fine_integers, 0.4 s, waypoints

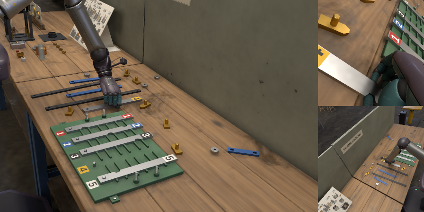R 536 -127 -5, 0 0 -100, 1 -100 0, 14, tips 17 23 106, 18 60 107, 6 43 74, -10 40 66, -22 39 59. Base. Camera -24 -1387 702, 47 76 -45, 86 -51 5
53551,-12674,-462,-31410,-218,50,1402,1660,2263,10600,1820,6000,10718,648,4328,7401,-1032,4023,6570,-2151,3923,5948,0,0,0

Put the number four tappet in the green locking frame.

53511,-12484,-695,-31432,-165,-62,47,1950,4372,9918,2232,4105,9692,654,4337,6876,-1024,4017,6050,-2006,3931,5524,3,-29,0
